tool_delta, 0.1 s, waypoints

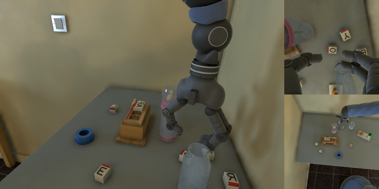R 137 286 356, -2 100 0, 80 1 -61, 45, tips 0 -34 158, 15 33 160, -15 33 160. Base. Camera 365, 1 41 91, 100 -3 0

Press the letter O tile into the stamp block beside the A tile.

R500501538500500500499t500500500i500499499m500499499 B500500500
